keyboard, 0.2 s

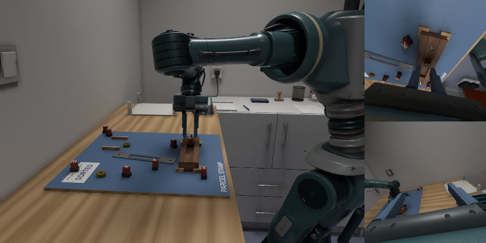R 295 45 1153, -100 7 -1, -1 4 100, 110. L 28 288 832, -2 91 -40, 100 -1 -8, 24. Base. Camera 363, 0 29 96, 100 -1 0

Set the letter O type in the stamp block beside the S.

L> a19 r15 w8 i3 e2 j1
